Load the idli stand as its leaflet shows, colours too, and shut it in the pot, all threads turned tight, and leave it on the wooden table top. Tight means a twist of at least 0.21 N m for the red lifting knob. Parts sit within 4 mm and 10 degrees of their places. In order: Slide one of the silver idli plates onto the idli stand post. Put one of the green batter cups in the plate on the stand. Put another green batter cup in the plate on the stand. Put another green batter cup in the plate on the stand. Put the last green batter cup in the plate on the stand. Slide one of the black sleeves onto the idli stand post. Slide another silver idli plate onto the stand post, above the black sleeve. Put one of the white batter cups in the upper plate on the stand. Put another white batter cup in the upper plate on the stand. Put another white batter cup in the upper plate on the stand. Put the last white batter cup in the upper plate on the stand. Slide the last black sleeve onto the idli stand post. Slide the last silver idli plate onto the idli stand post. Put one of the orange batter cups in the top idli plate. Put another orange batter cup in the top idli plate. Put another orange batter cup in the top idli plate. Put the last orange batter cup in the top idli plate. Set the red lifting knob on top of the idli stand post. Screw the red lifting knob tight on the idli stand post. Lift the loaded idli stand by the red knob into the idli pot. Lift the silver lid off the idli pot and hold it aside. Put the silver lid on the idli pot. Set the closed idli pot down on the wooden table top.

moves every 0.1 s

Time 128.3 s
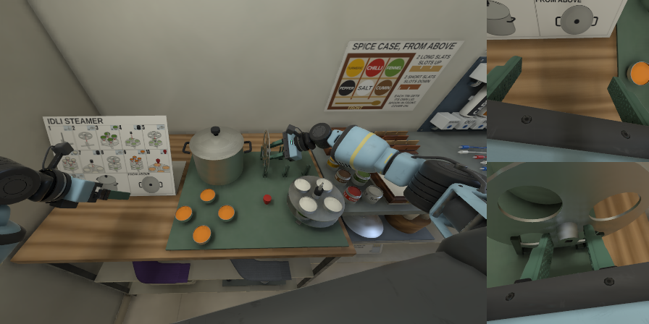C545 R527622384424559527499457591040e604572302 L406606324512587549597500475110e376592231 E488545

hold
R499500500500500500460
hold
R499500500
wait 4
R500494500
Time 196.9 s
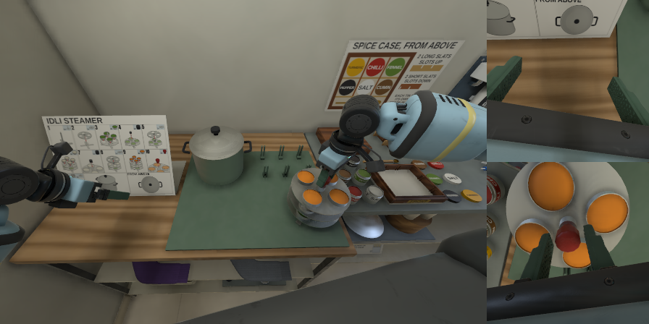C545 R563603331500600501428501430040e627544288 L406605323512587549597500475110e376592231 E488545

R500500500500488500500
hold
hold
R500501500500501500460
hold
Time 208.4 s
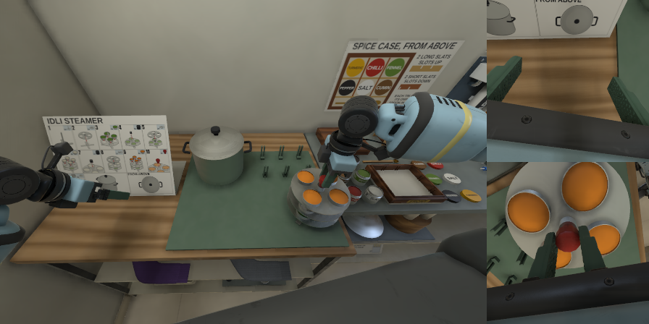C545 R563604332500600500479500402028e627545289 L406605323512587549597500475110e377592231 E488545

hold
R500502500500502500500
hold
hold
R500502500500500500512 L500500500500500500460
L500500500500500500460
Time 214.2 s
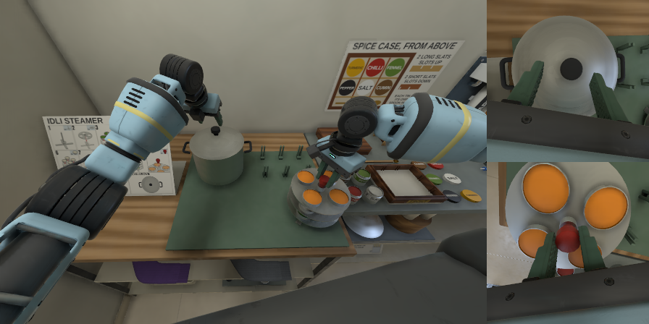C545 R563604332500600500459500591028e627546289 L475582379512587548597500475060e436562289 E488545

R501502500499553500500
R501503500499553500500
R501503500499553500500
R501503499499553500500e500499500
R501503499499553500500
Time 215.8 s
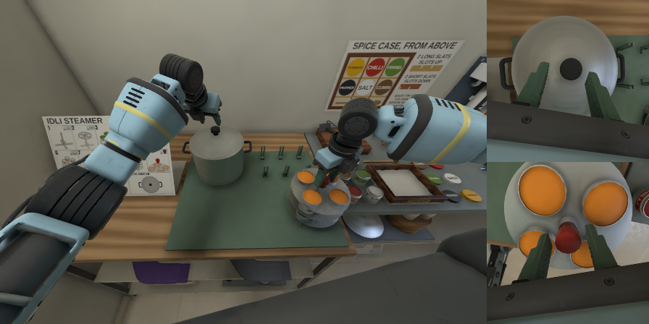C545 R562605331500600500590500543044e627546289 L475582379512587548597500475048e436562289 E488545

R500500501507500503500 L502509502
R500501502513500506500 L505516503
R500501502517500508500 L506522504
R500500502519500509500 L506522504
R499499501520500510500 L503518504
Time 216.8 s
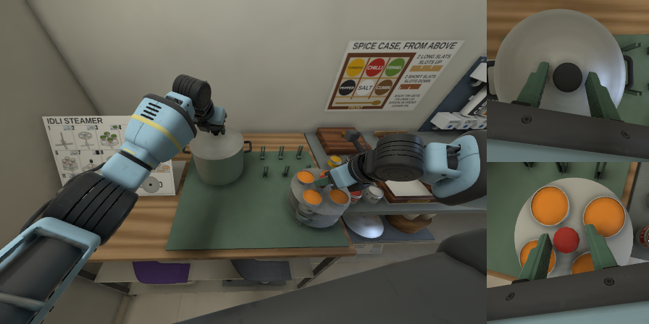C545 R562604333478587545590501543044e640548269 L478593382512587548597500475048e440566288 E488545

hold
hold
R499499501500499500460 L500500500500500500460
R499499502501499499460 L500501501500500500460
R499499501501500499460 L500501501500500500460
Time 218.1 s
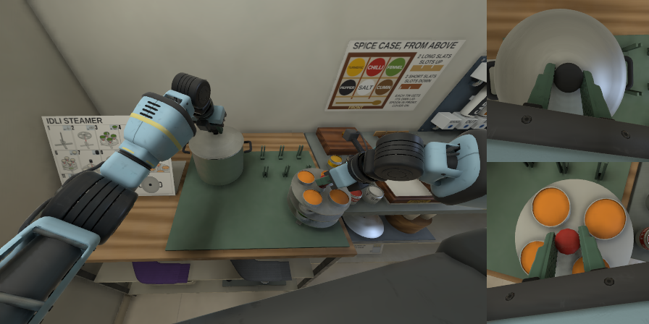C545 R562604332479587544590500544028e640548269 L478591382512587548597500475033e439565288 E488545

R493471503 L496473474
R483464508e493489515 L492479459
R475459512 L490487450e466525488
R470459516 L488492448e467525486
R468463517 L485493450e471521485
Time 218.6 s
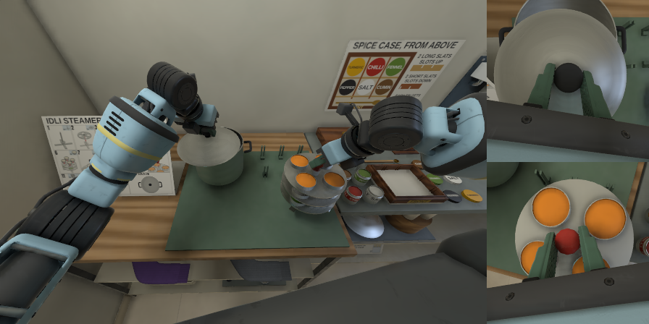C545 R552588338479587544590500544028e634543280 L474581360512586549597500476033e425574283 E488545

R467465518 L474493458
R467465517 L460495469e460507482
R467466517 L450498482e453500481
R466466518 L446499491500500499500e457498480
R466469519 L444500494
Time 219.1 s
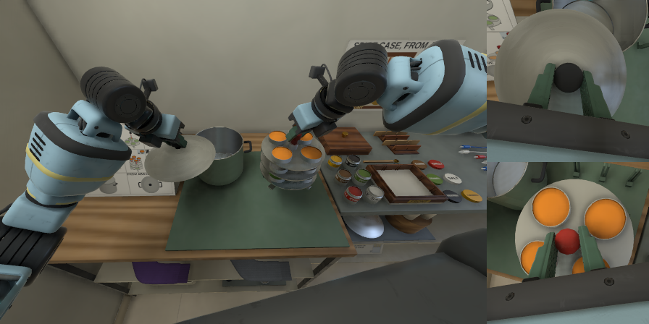C545 R537573347479587544590500544028e618536297 L455580347512587549597500475033e404578274 E488545

R465472519 L445499494
R463478519 L446499494
R460481520 L446499494
R459485522e459491518 L448499495
R459490522e458490515 L454500495
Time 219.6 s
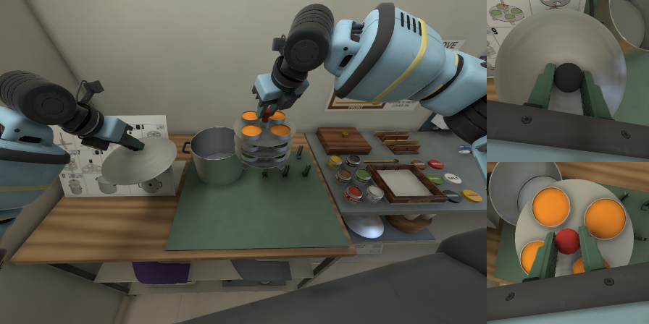C545 R514563360479587545590500543028e597531308 L424580344513587548597500475033e389578262 E488545

R460493522e457494513 L467499496
R460493521e456496511 L480498497
R460495522e455496508 L491499498
R461495522e452496506
R461493521e453497502 L500498499
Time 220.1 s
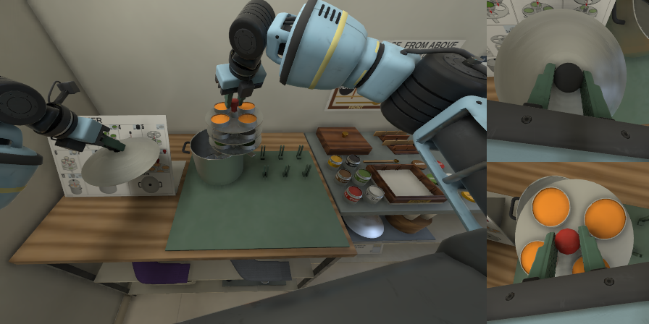C545 R492562373479587545590500543028e572529314 L413580344512587548597500475033e384577258 E488545

R463495519e452498500
R469494517e457498497
R476494514e465499495
R485493509e474498496
R492495504e485498497
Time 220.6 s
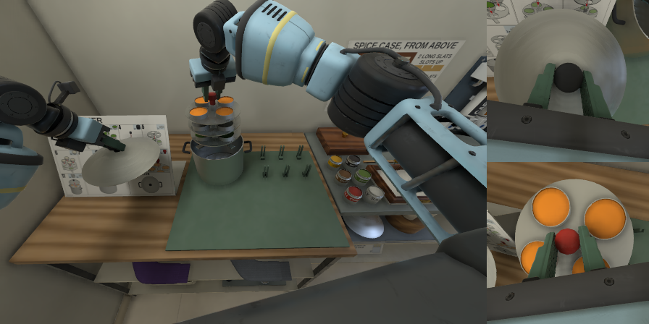C545 R476562382479587545590500544028e550529313 L414580344513587548597500475033e384577258 E488545

R498494501e495497498
R500495499e500498499
Re501498500
hold
hold
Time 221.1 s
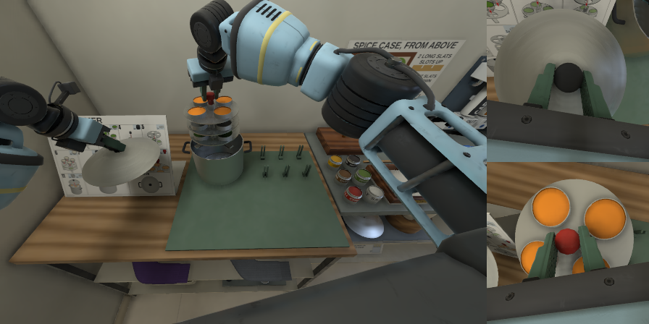C545 R475562382479587545590499543028e548529313 L414580344513587548597500475033e384577258 E488545

hold
R501494498 L500498498
hold
R501494498 L500498498
R501494498
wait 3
R501499498
R502503499
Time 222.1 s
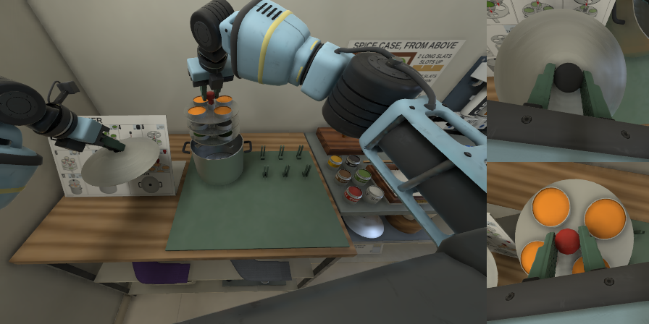C545 R475562382479587545590499543028e548529313 L413580343513587548597500475033e384577258 E488545

R502510499
R501515499
R500521498e505510503
R501523498e506511503
R501528498e507515502
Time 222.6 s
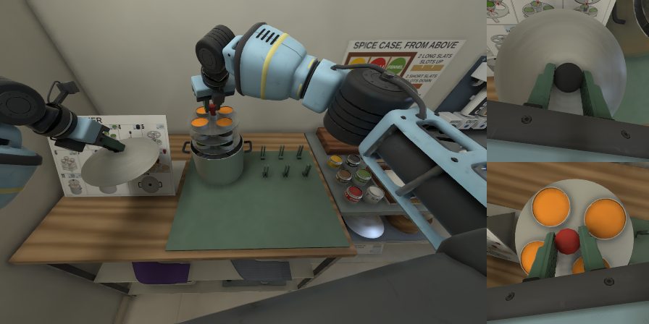C545 R475573383479587545590499544028e551535314 L413580343513587548597500475033e384577258 E488545

R501531498e504516502
R501535497e502518503
R501535498e502518502
R501530498e501515501
R501523498e500512501
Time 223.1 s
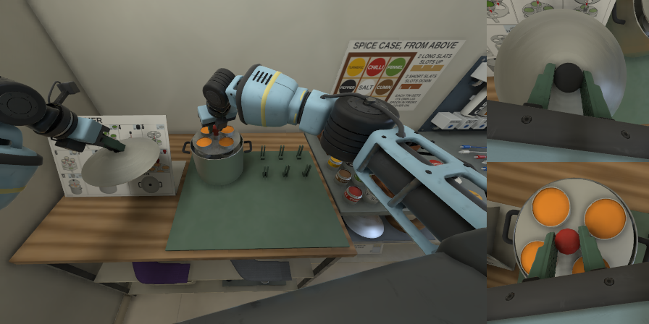C545 R475594383479587545590500544028e552545315 L413580343513587548597500475033e384577258 E488545

R501514497e500508501
R501508498e500505501
R500499498
R500496498
hold
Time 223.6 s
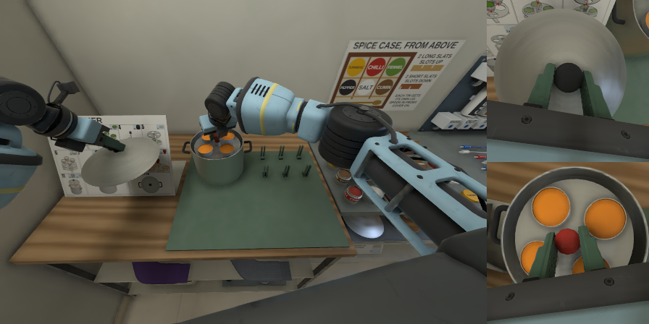C545 R475600383479587545590500544028e552549315 L413580343513587548597500475033e384577258 E488545

hold
R501497497
R501500496
R501503496
R501502498
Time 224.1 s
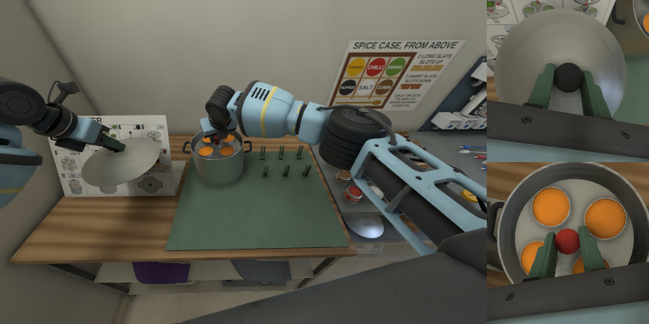C545 R476603382479587545590500544028e553550315 L413580343513587548597500475033e384577258 E488545

R501499499
hold
hold
R500500499500500500516
hold
hold
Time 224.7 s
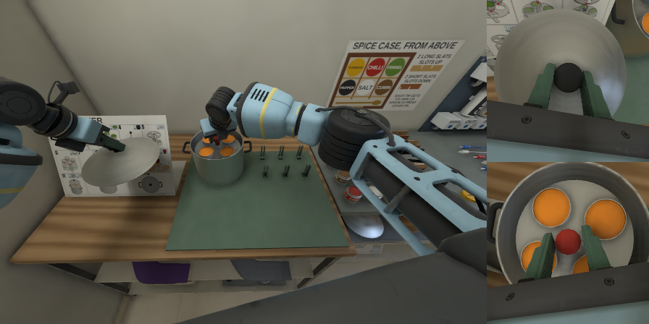C545 R475602382478586545590499544042e552550315 L413580344513587548597500475033e384577259 E488545

hold
R501500498 L504499500
R502494496 L509498500
R507486492500501501500e514489502 L520498501
R514479488500502503500 L533498503
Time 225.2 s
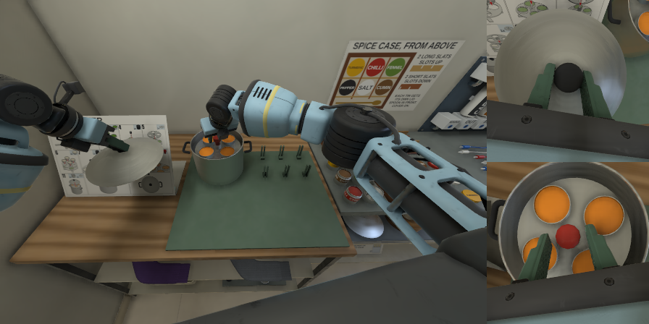C545 R477600380478586545590500543044e555548316 L418580344513587548597500475033e386578260 E488545

R525479488500505506500 L544498504
R537486490499510509500 L550499504
R545491492499512512500 L552499504
R547492492499513513500e559502492 L553499504
R547494492499513513500e556502488 L552498504
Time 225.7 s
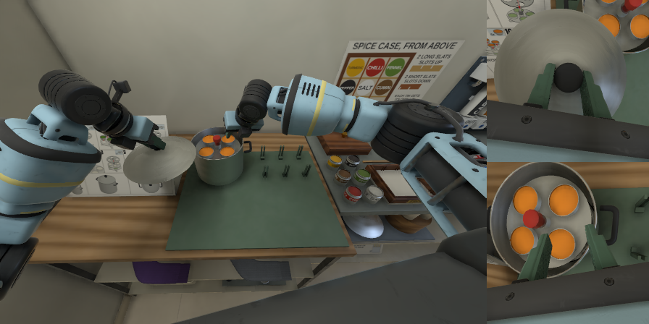C545 R496593375471582549595517527044e582547315 L443580346512587548597500476033e399579271 E488545

R546495493499514514500e553505485 L552498504
R539505496499514514500 L551499507
R526519501499513513500 L549499511
R512524503500510510500 L542499522
R503520503500506506500 L529499536
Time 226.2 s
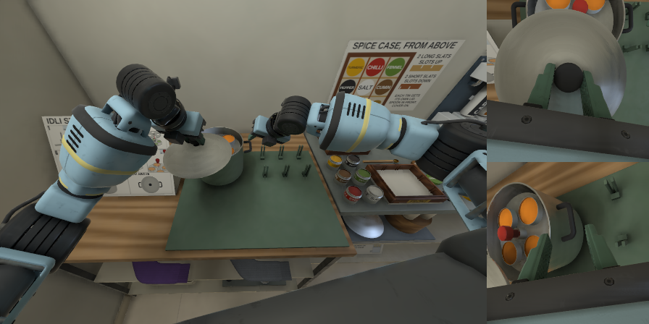C545 R513598374465575556592540504044e601554308 L470580352512587548597500476033e417575281 E488545

R500510503500503503500 L518499546
R499504501 L511500550
L508506546
L506514540
L504517531
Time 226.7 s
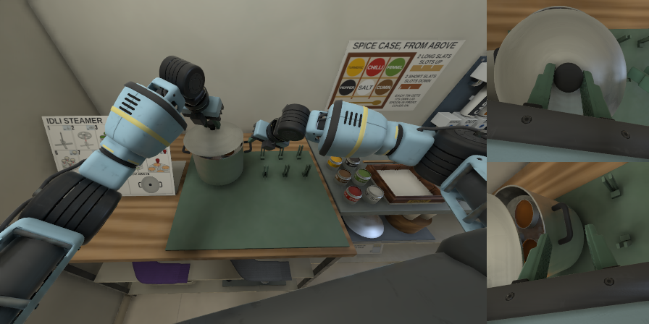C545 R513601374464574557591542502044e601556307 L477583376513587548597499475033e434564288 E488545

L502513520
L500507510
L499502504
hold
hold
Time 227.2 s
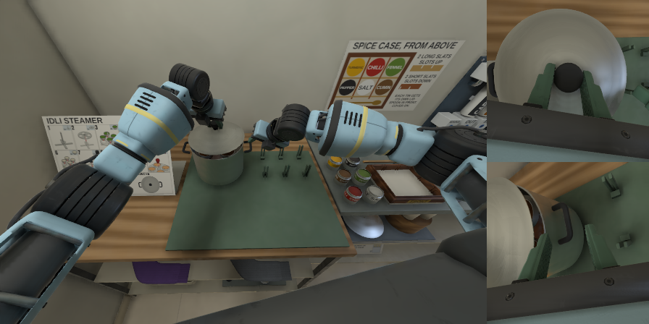C545 R513601374464574557591542502044e601556307 L478587382513586549597500475033e438562289 E488545

hold
hold
R500500500
R500501501 L499500501
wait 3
L500503500
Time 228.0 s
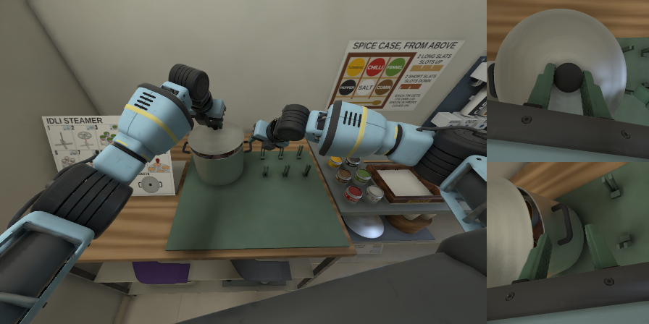C545 R513601374464574557591542502044e601556307 L478587382513586549597499476033e439562289 E488545

L500507500
L500511500
L500511500
L500509499
L500507499
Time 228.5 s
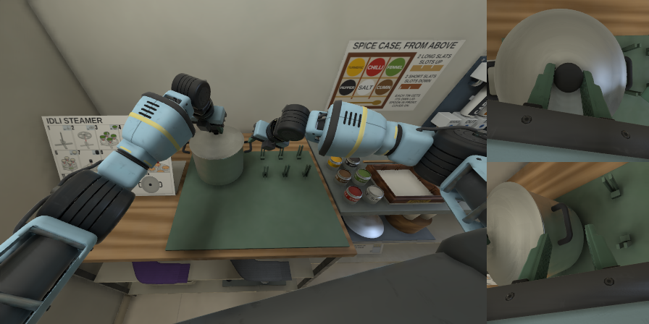C545 R513601374464574557591542502044e601556307 L478593382513586549597500475033e438565288 E488545

hold
L500501500
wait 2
L500498501
L500497502
L501498502
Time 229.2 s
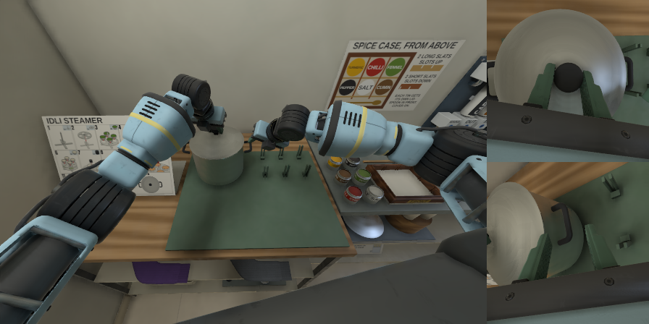C545 R513601374464574557591542502044e601556307 L478593382513586549597499476033e439564288 E488545

L501501501
L500502500
hold
hold
L499501500500500500513
hold
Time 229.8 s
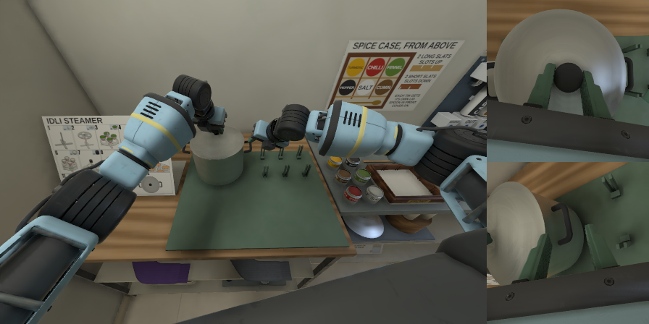C545 R513601374464574557591542502044e601556307 L478593383512586549597500475038e439565288 E488545

L500501500
hold
L501499500
L500494497
L498488494
L493481488502502503500
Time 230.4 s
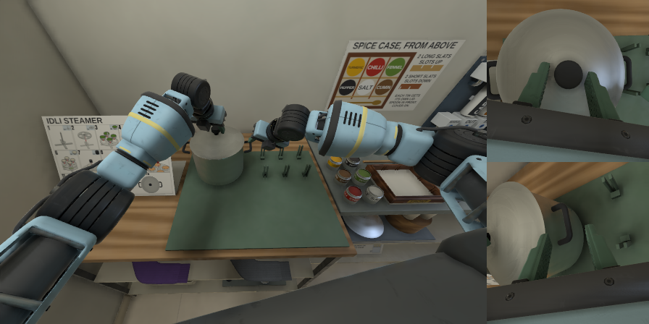C545 R513601374464574557591542502044e601556307 L478591381512586549597500475046e438565288 E488545

L488478483505503507500e475503497
L480487481510506514500
L474499481514509520500
L470509481517511524500
L468509480519513526500
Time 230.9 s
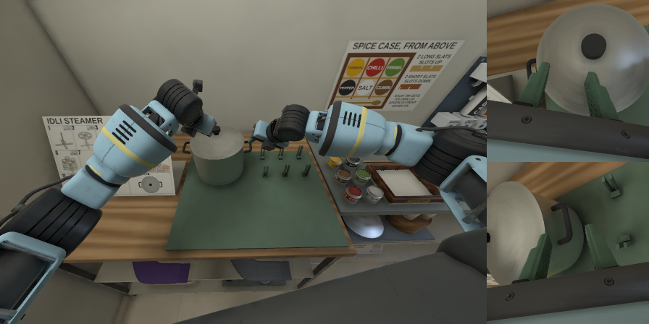C545 R513601374464574557591542502044e601556307 L466587372497575566588533467046e419572283 E488545

L468509479519513527500
L470509481519512527500
L474513486519512527500
L478518491519513527500
L483524497519513527500e475511476
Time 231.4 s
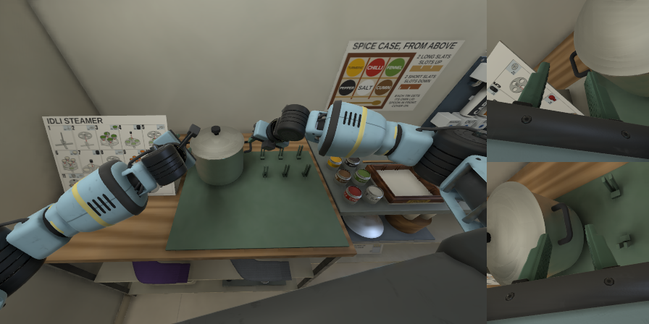C545 R513601375464574557591542502044e601556307 L451594363486541590550581471046e397581268 E488545

L487528503520512527500e484512480
L490531507520512526500
L493530508518512525500
L496525506513509519500
L498516503509506512500
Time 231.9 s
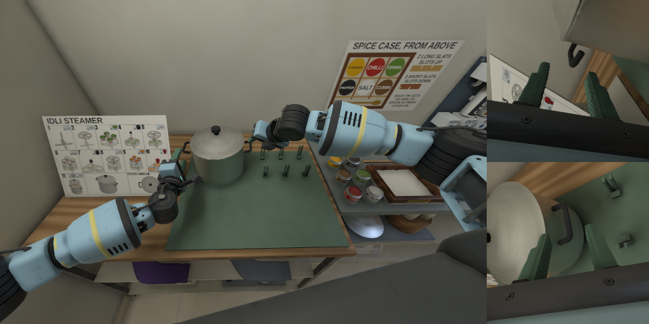C545 R513601374464574557591542502044e601556307 L447609365496505600505600496046e393588260 E488545

L499507502505503506500
hold
hold
hold
R498504503500501500482 L501499504500500500480
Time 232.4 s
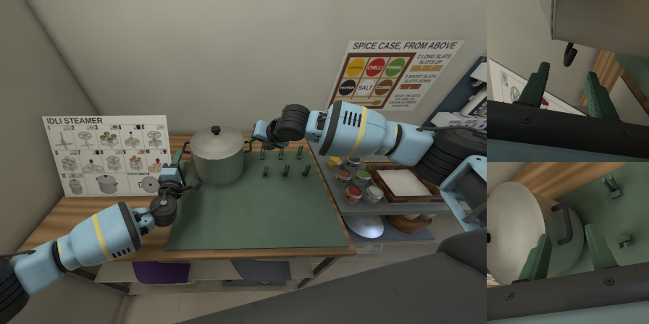C545 R513601374464574557591542502044e601556307 L446611366499500600500600500046e394589260 E488545

R495509506 L501499509
R492515510500501500500 L501499516
R491519514500501500500 L500499521
R491519514500501500500 L500499522499500499500e511494513
R492517512 L500500520
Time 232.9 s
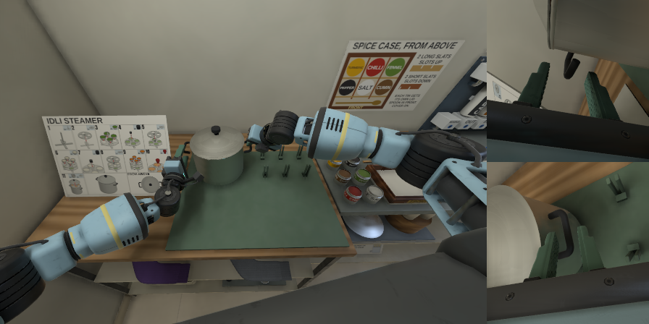C545 R510608379466574557591542500026e595560310 L447610373499500600500600500046e398588264 E488545

R494512510 L500500515
R496510508 L499501511
R497505504 L500500506
hold
hold
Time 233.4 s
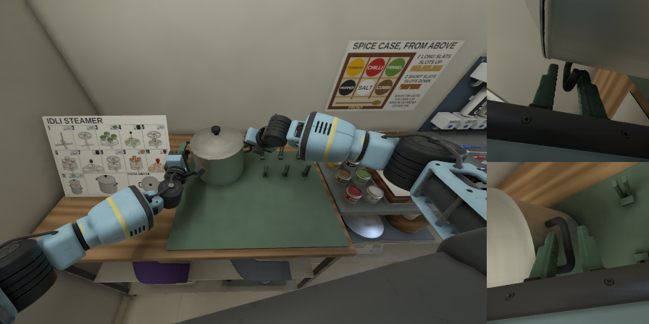C545 R507613384466574557591542500026e591562310 L447610380499501600501600499026e402587267 E488545

R500500500500500500474 L500500500500500500474
L500501501
hold
hold
L500499501
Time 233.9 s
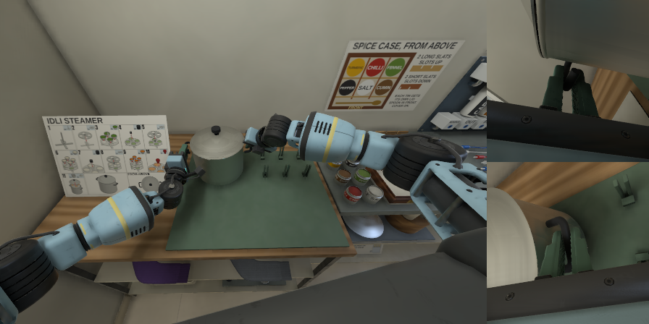C545 R507613384466574557591542500009e591562311 L447611380499500600499600500012e402588267 E488545

hold
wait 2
R501496500e501495501 L500495501
R500492498e502493501 L500491499499500498500
R499487491e504492500 L498485492
R496482482 L496481483
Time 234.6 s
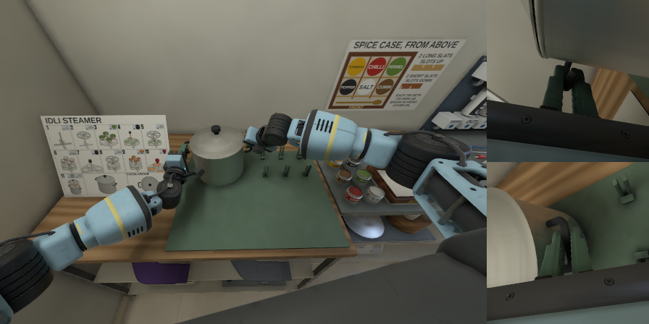C545 R507612381466576556591542499009e591560309 L447609378500501600498600499012e400586265 E488545

R492483472 L492483472
R491490463 L491489465
R491495460 L491493462e476499478
R490495461 L491493462e477498478
R490496462 L491494462e479499477
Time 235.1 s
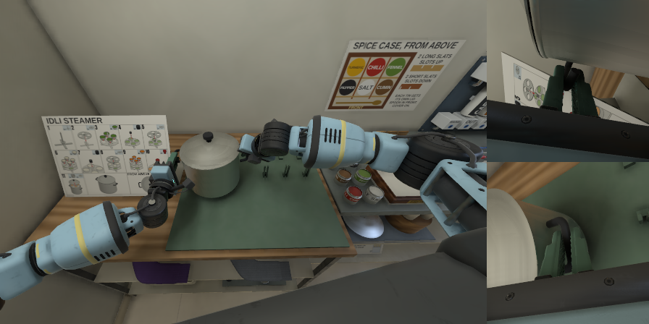C545 R502608364466575556591542498010e595560309 L442606360500501600498600499011e387585255 E488545

R490497461 L491495462e481500476
R490497461 L491494462e482499475
R490497460502499500500 L491495462e483498475
R490498460 L491495461e483497475
R489497461 L490495462e484496475
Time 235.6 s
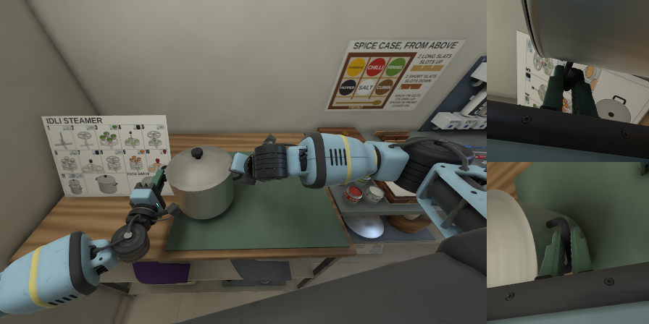C545 R497608343467575557591542498010e593563309 L437606340500502600498600498011e377584242 E488545

R485498462 L487495464e484493473
R480498465 L482495467e484490472
R473498472 L475495474501500498500e483486471
R467499479 L469496481e484484472
R462497487 L464495488e486481474
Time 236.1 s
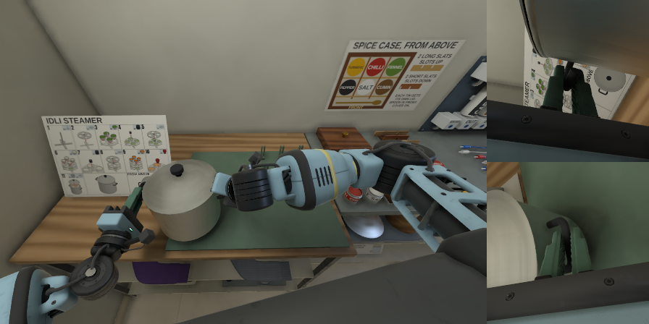C545 R485608328467575557591542497010e580567312 L425606324500501600498600499011e367577226 E488545

R461498491 L463496492e488480477
R460498492 L462496493
R461498492e460502500 L462497493
R461497492e461500498 L462496493
R461497492e462499496 L462496493
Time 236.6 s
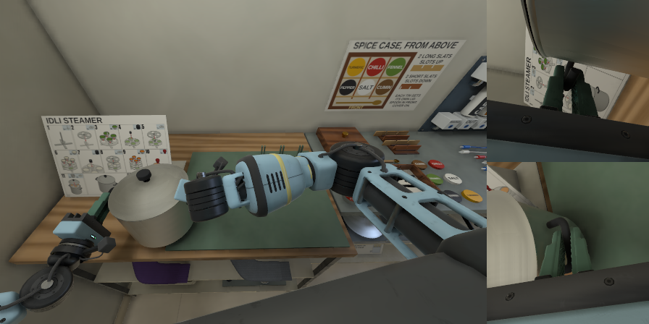C545 R465609324467575557591541498009e558568312 L404606320500501600499600499011e362567214 E488545

R461497492e462499494 L462496493
R462498492e463500492 L462496494
R463499492e465500491 L465497494
R467501492e469501490 L470500494
R478507494e480504492 L482506496
